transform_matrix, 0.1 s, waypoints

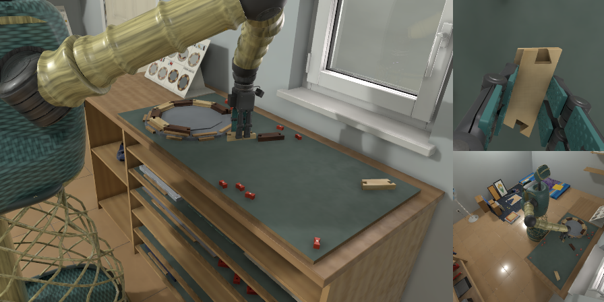R 674 -165 93, 0 0 -100, -25 -97 0, 33. Base. Camera -25 -1106 625, 50 73 -46, 84 -54 5
matrix: 0.968 -0.251 0.002 0.674 -0.251 -0.968 -0.004 -0.165 0.003 0.003 -1.000 0.093; gripper: 0.033
base: 0.000 0.000 0.000

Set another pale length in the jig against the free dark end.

matrix: 0.956 -0.292 0.003 0.645 -0.292 -0.956 -0.002 -0.067 0.003 0.001 -1.000 0.093; gripper: 0.000
base: 0.000 0.000 0.001
